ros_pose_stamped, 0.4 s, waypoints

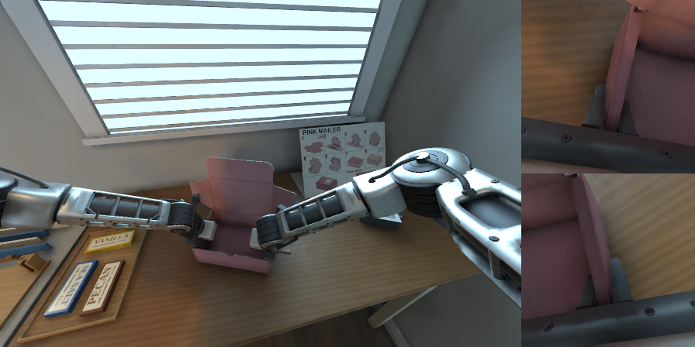R 437 -11 20, 36 -3 -93, -10 -99 0, 9. L 464 208 23, 38 -4 -92, -10 -99 0, 10. Base. Camera 124 5 548, 80 5 -59, 6 -100 0
right_pose: {position: {x: 0.4370, y: -0.0106, z: 0.0201}, orientation: {x: 0.981, y: -0.051, z: 0.185, w: 0.008}}
right_gripper: {position: 0.0094}
left_pose: {position: {x: 0.4642, y: 0.2078, z: 0.0231}, orientation: {x: 0.980, y: -0.051, z: 0.194, w: 0.008}}
left_gripper: {position: 0.0097}
base: {forward: 0.0000, left: 0.0000, turn_left: 0.000}

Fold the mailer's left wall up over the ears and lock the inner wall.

right_pose: {position: {x: 0.4363, y: -0.0116, z: 0.0109}, orientation: {x: 0.979, y: -0.050, z: 0.196, w: 0.011}}
right_gripper: {position: 0.0084}
left_pose: {position: {x: 0.4642, y: 0.2077, z: 0.0021}, orientation: {x: 0.980, y: -0.053, z: 0.191, w: 0.009}}
left_gripper: {position: 0.0083}
